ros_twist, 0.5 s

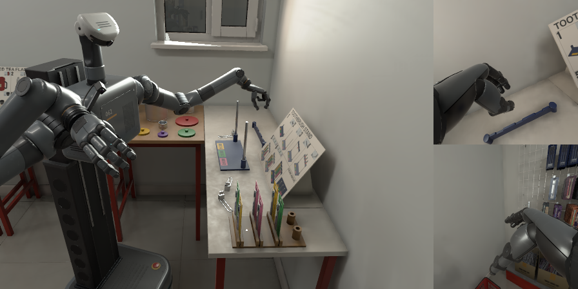R 393 -375 442, 75 11 -65, 45 -80 39, 96, tips 17 -13 122, 29 106 123, 6 107 125, -18 107 121. L 543 698 193, 28 -15 -95, -91 -36 -21, 28, tips 17 -24 123, 26 -69 125, 6 -69 125, -13 -40 66. Base. Camera 723 -864 772, -23 85 -47, 96 28 3

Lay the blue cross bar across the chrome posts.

right_twist: {linear: {x: 0.000, y: 0.001, z: 0.000}, angular: {x: 0.00, y: 0.00, z: 0.00}}
right_gripper: {position: 0.096}
right_thumb: {thumb_x: 0.000, thumb_y: 0.000, thumb_z: 0.000}
right_index: {index_x: 0.000, index_y: 0.000, index_z: 0.000}
right_middle: {middle_x: 0.000, middle_y: 0.000, middle_z: 0.000}
right_ring: {ring_x: 0.000, ring_y: 0.000, ring_z: 0.000}
left_twist: {linear: {x: 0.004, y: 0.042, z: -0.182}, angular: {x: -0.01, y: 0.02, z: 0.01}}
left_gripper: {position: 0.028}
left_thumb: {thumb_x: 0.000, thumb_y: 0.000, thumb_z: 0.000}
left_index: {index_x: 0.000, index_y: 0.000, index_z: 0.000}
left_middle: {middle_x: 0.000, middle_y: 0.000, middle_z: 0.000}
left_ring: {ring_x: 0.000, ring_y: 0.000, ring_z: 0.000}
cmd_vel: {linear: {x: 0.000, y: 0.000}, angular: {z: 0.000}}
